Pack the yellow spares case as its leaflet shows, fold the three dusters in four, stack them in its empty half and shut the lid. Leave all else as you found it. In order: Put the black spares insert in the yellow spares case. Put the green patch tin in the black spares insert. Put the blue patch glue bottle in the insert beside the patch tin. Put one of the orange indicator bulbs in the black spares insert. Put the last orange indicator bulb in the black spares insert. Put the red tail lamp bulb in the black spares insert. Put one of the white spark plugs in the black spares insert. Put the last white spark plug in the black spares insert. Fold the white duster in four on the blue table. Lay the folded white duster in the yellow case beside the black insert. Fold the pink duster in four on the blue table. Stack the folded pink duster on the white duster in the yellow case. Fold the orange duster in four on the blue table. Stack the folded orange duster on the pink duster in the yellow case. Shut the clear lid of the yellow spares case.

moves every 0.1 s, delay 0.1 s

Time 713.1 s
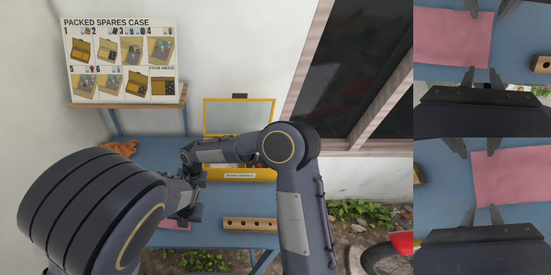C542 R482659344493599493401493510034e537555310 L479659317495600509599506490035e473535268 E500541

hold
R501507499 L500507499
R501514498 L500515498
R501518498 L500518498
R501516499 L501516498
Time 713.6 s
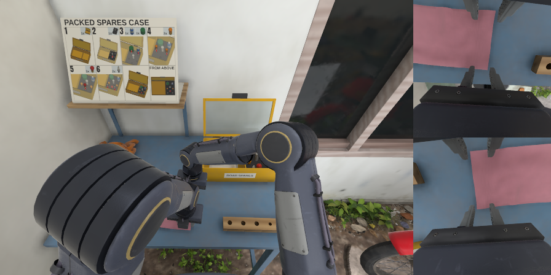C542 R482663343493599493401493510034e536557311 L479663316495599509599506490035e476537273 E500541

R501512499 L500512499
R501509499500499500500 L500509499
R500507500 L500507499
R500506500 L500506499
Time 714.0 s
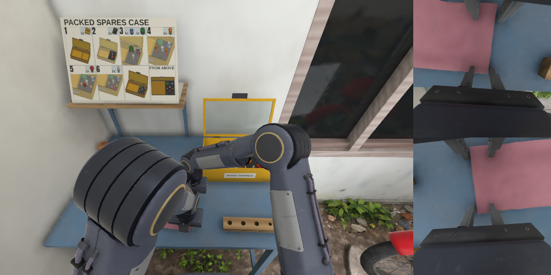C542 R482668343493599492401494509034e535560313 L479668316495599509599506490035e478540277 E500541

R500504499 L500504499
hold
hold
R499501499500500500495 L499501499500500501495
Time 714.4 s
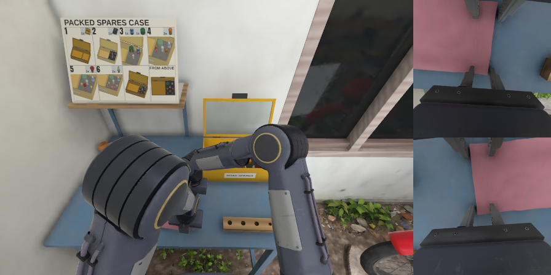C542 R482670344493599493401494509034e535560314 L479670316495600509599505490034e478540278 E500541

R498501499500500500490 L498501500500500501490
R497501499 L497501500
R495501499500500500489 L496501500500500500484
R497501499 L495501500
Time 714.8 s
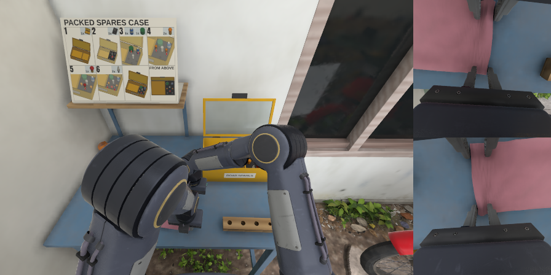C542 R481670344493599493401494509020e534560314 L478670317495600508599505490019e477540279 E500541

R497501499500500500490 L496501500501500501490
R495501499500500500490 L494501500501500501490
R494501499500500500495 L494501499500500500495
R496501499499500500495
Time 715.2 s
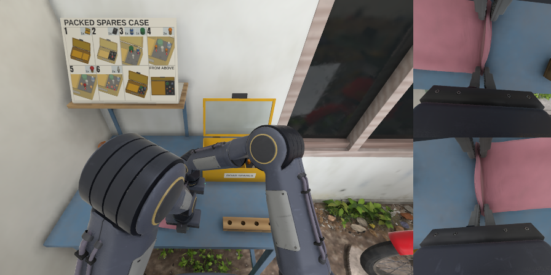C542 R479669344493600493401494510003e533561314 L476670317495599509599506490009e476540279 E500541

L498501499500500500495
R500501499500500500500
hold
hold
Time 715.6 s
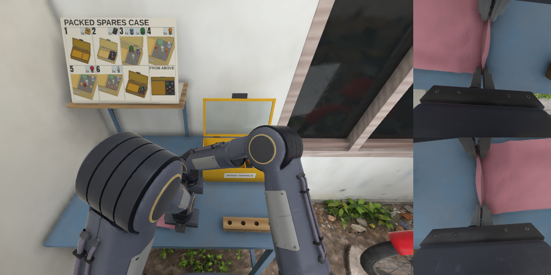C542 R479669344493599492401494510003e533561314 L476669317495599509599506490005e476540280 E500541

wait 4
R498488500500501500500e498494494 L498488499500501500500
R497475500500502500500 L496474500500502500500
R496468499500502499500 L496468500500502499500
R497468500500502499500 L496468501500502500500
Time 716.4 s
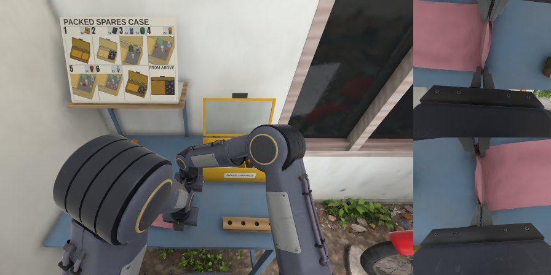C542 R478662344493599492401494512003e533557310 L475662317496600509599505488005e470535271 E500541

R499471501500504500500 L496471503500504501500
R501472502500507500500 L496472504500507501500
R502472502500508500500 L495473503500508501500
R502473502500508501500 L495474503500507501500
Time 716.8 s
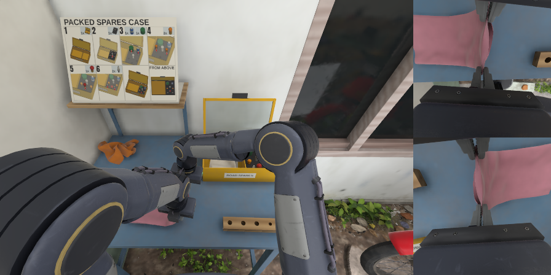C542 R478649345493599493402494519003e536552306 L473649319496600509598506480005e461531263 E500541

R502473502500508501500 L495473504500507501500
R503473501500507501500 L495473504501508501500
R503472501501508501500 L495473504501508501500e481497488
R502473502501508501500 L495473504500508501500e483498490
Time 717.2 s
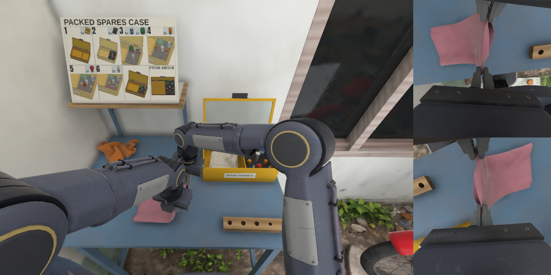C542 R479638346490599494405492531003e539547301 L470637321496599510595507469005e451529257 E500541

R502472502500508500500 L495472504500508501500
R504474502500508500500 L496474504500508501500
R509477502500509501500 L501477506500510501500
R514480501500511501500 L507481508501511501500
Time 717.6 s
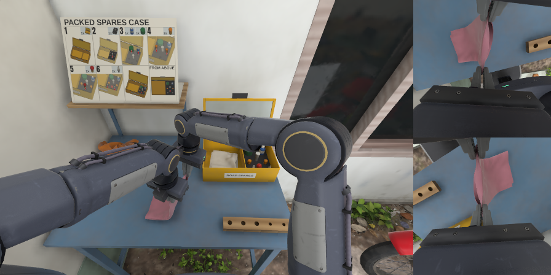C542 R480626347489599496410491542003e542544297 L469626323496599511590508457005e443529254 E500541

R517482502500512500500 L509482509501512501500
R517482502501512500500 L508482509500512501500
R516482502501512501500 L508482509500512500500
R516482501500512501500 L509482509501512500500
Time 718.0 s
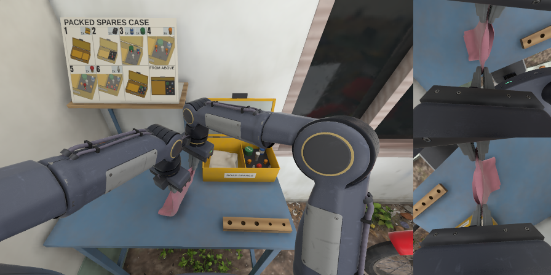C542 R487618348488599499419490558003e547541292 L472618327497599512581509442005e443529255 E500541

R516482501500512500500 L509482509501512501500
R517482502501512500500 L509482509501512501500
R517482502501512500500 L508482509501512500500
R516482501500512500500 L508482509501512500500
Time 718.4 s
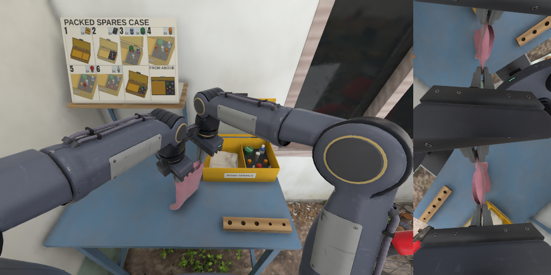C542 R494610350487599502431489572003e551538287 L476610332499599514568511428005e444529256 E500541

R516482501500512501500 L508482509500512501500
R517482502501512501500 L508482509500512501500
R517482502501512500500 L508482509501512501500
R516483501500511500500 L509483509501512500500
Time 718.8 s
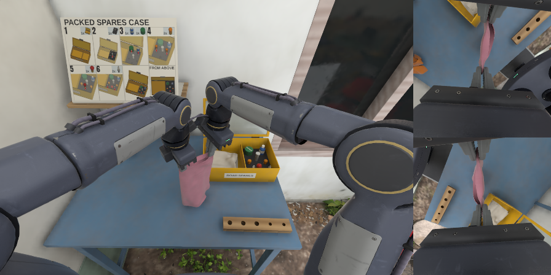C542 R502602351486599506446488583003e555536283 L479602336500599514554512417005e446529259 E500541

R516488502500510500500 L511488510501511500500
R516492503501510500500 L513493511501509500500
R517495503501509500500 L514495511501509500500e516502509
R517495503500509500500 L514495510501509500500
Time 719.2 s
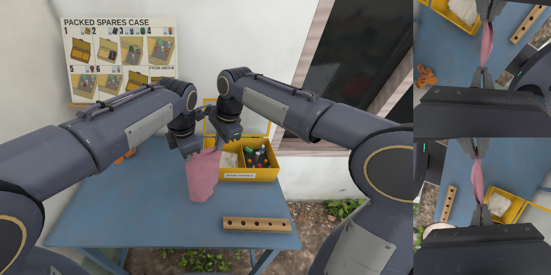C542 R509598352487599508460487591003e557535280 L484597341503599515540512409005e451530262 E500541

R516495502500509500500 L515495510501509500500
R516495502501509500500 L514495511501509500500
R517495503501508500500 L514495511501509500500
R517495503501509500500 L514494510501508500500
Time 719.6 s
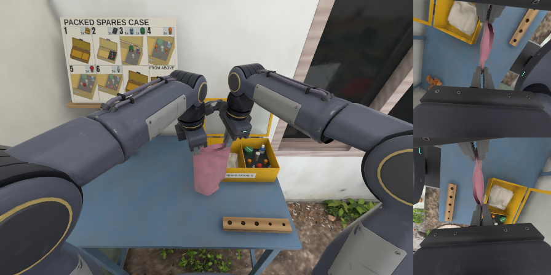C542 R516596353488599510472487595003e560535278 L491595346504599515527514405005e456531267 E500541

R516495503500509500500 L515495510500509500500
R515495502500508500500 L514495510500509500500
R516494503501509500500 L514495511501509500500
R516495502501509500500 L514495510501509500500
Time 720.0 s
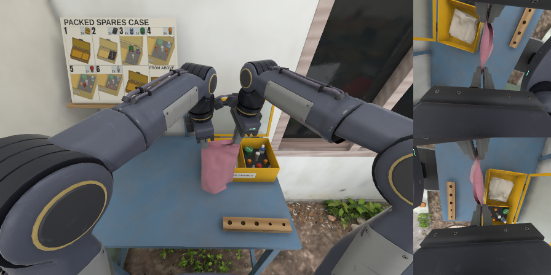C542 R523594355490599512485486598003e562534276 L497593351506599515514514402005e460533272 E500541

R516495502501509500500 L514495510501509500500
R515495502500508500500 L513495510501508500500
R512496501500506500500 L510496507501506500500
R508497501500504500500 L507497505501504500500
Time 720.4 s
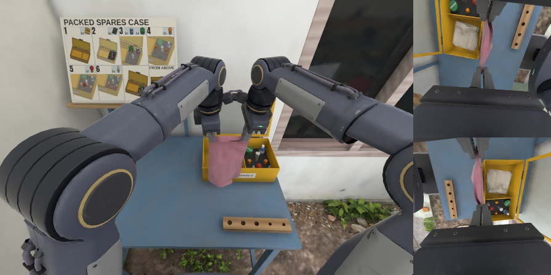C542 R530592357491599514498486599003e563534274 L503591356507599515502515401005e464535277 E500541

R503498500
R500499499500501500500 L500499500500501500500
hold
hold
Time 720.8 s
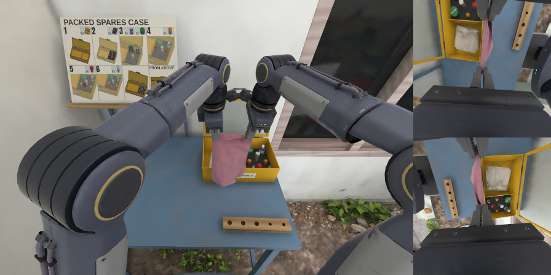C542 R532591357491599514501486599003e563534274 L505591357508599515499515401005e465536278 E500541

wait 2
L499499498
R499499499
hold
L499499499
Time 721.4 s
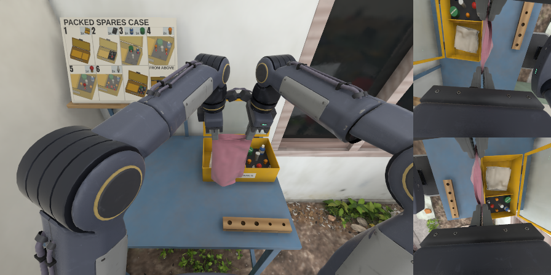C542 R532591357491599514501486599003e563534274 L505591357508599515499515401005e465536278 E500541

hold
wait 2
R500489505503500499500 L499489505503500500500
R500478511506500499500 L499478511506500500500
R499475513507500500500 L499475513507500500500
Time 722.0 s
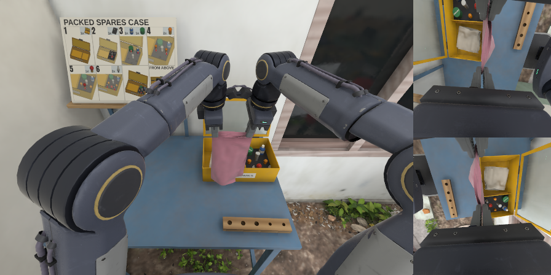C542 R532587359492598519501481598003e563534274 L504586360508598519499519402005e465536278 E500541

R499476513507500500500 L500476513506500500500
R499483515505500500500 L500483515505500500500
R499490517504500500500e491502510 L499490518504500500500
R500493519503500500500e490502512 L499493519504500500500
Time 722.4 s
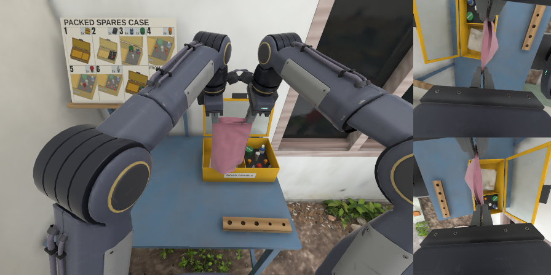C542 R532579367492596526501474596003e560535277 L505579367508596527499527404005e467538282 E500541

R500493518503500500500 L499494518
R500498514 L500497514502501499500
R500502511 L500502511
R499503510 L499503509501500500500
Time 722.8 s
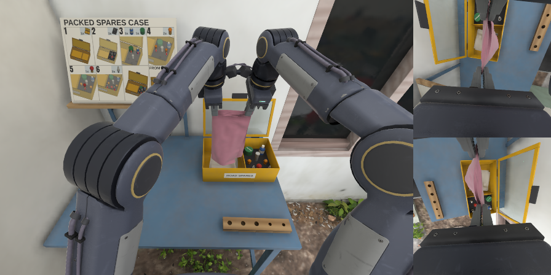C542 R532579374492595529500471596003e558536282 L505578374509595529499529404005e468541287 E500541

R499504509 L499505509
R500509505 L500509505500500500500
R500513500499500500500 L500512500499500500500e504503502
R499514498498500500500 L499514498498500500500e504502501
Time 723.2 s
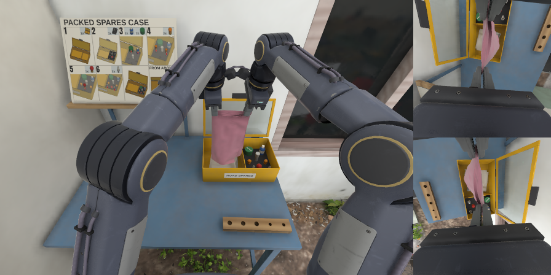C542 R532583376492596528500472596003e557537285 L505582376508595529499529404005e470542289 E500541

R499515498498500500500 L499515498498500500500
R499515499498500500500 L499515499498500500500
R499515498498500500500 L500515498498500500500
R500514496498500500500 L500514496498500500500
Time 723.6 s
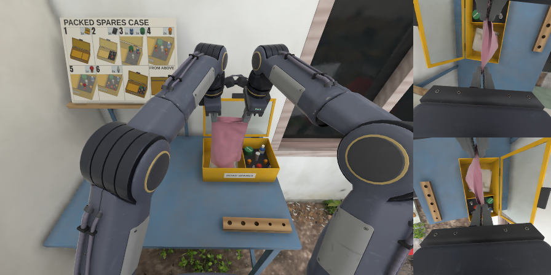C542 R532590376492597525500475597003e557538286 L505589376508596525499525403005e470543289 E500541

R500512493498500500500 L499513493498500500500
R500511492 L499511492498500500500
R499511493498501500500 L499511493498500500500
R499512493 L499511493
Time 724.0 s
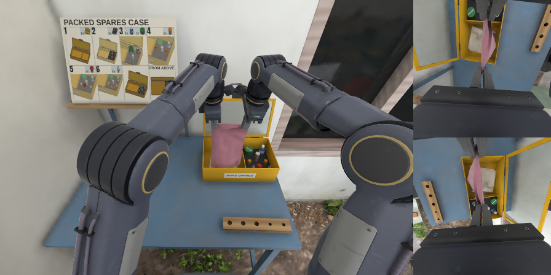C542 R532595374491597522501478598003e558538285 L505595374508597522499522403005e470542288 E500541

R499512493498500500500 L499511493498500500500
R500508494 L499508494
R500505496 L499506497
L500502498
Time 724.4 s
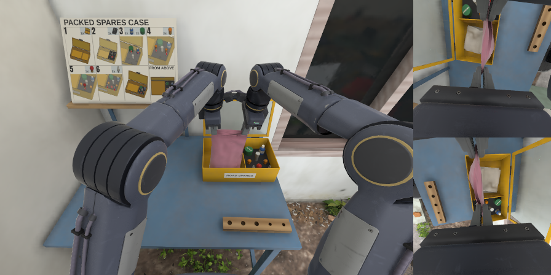C542 R532600372491598520501480598003e559537284 L505599372508598520499520402005e469541288 E500541

hold
hold
hold
hold
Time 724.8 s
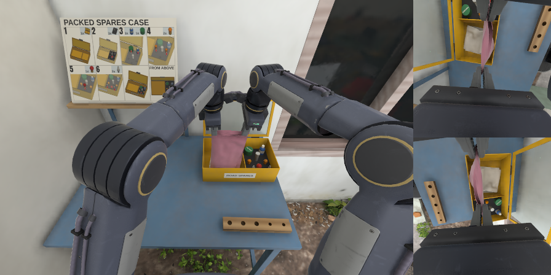C542 R532600372491598520501480598003e559537284 L505599372508598520499520402005e469541287 E500541

hold
hold
hold
hold
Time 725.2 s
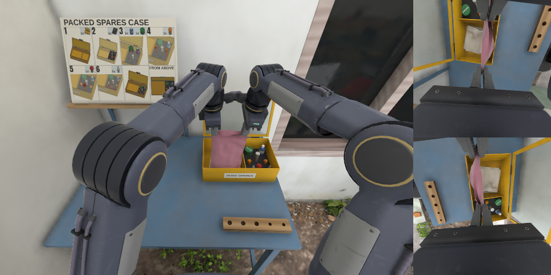C542 R532600372491598520501480598003e559537284 L505599372508598520499520402005e469541288 E500541

hold
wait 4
R499502500 L499502499
R499505500 L499505500
R500507500 L499506500
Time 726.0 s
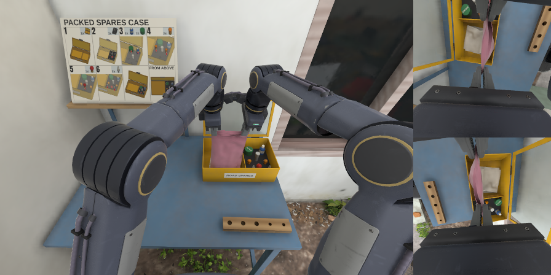C542 R532601372491598520501480598003e559538285 L505600372508598520499520402005e469541288 E500541

R500507501 L499507501
R499508506 L500508506
R499509511 L500509511501500500500
R500510513501500500500 L499510513
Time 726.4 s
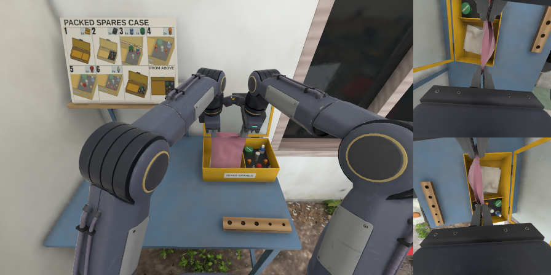C542 R532605375491598520501480598003e558539288 L505604375508598521499521402005e470543290 E500541

R500510514502500500500 L499510514502500500500
R499510515503500500500 L500511514
R499512514 L500513514502500500500
R500513515502500499500 L499513516503501499500
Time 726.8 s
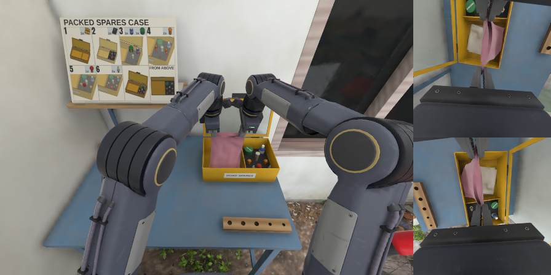C542 R532610382491597523501477597003e556542293 L505610382508597523499523403005e472547295 E500541

R500513515503500500500 L499512515503501499500
R499513515503500500500 L499512515503500500500
R499513515503500500500 L500513515503500500500
R500513515 L500513516503500500500
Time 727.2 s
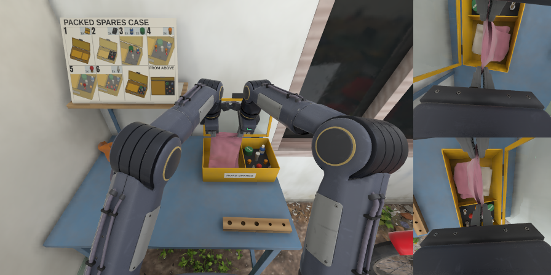C542 R532616389492596526501474597003e555545298 L505616389508596527499527404005e473551300 E500541

R500512515502500500500 L500513515502500500500
R499513515503500500500 L500513515502500500500e507514512
R499512515503500500500 L499513515503500500500
R500513515503500500500 L499512515503500500500
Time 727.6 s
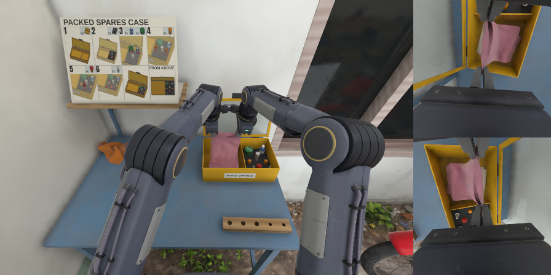C542 R532622396492595529501471596003e554549303 L505622396508595530499530405005e475556304 E500541

R499513516503500500500 L499512515503500500500
R499512515502500500500 L500513515
R499512514502500500500 L500513515503500500500
R500513514503500500500 L499512515
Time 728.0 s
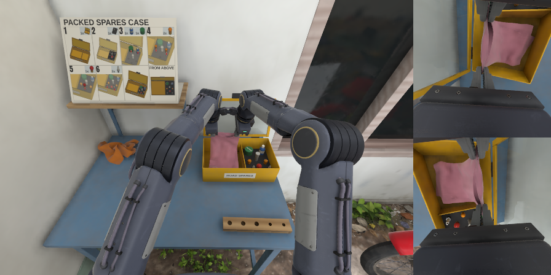C542 R532629403491594532501468595003e553554309 L505628403508594533499533406005e476562309 E500541

R500512515503500500500 L499512514503500499500
R499512515503500500500 L499513515503500499500
R499512514 L500512515
R500509511502500500500 L500509511502500500500
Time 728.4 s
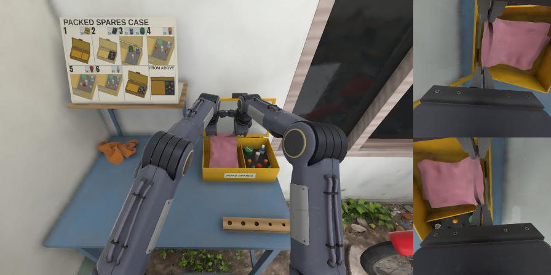C542 R532634410491593535501464593003e552560314 L505634410509593536499536407005e477569315 E500541

R500506507 L500506506
L499501502
R499500500
hold
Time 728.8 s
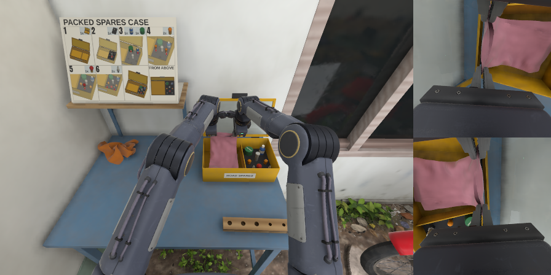C542 R532636412491593536501464593003e551562316 L505635412509593537499537407005e477571316 E500541

hold
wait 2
R500502497 L499503498
R500506496 L499507497
R500508497 L500508496
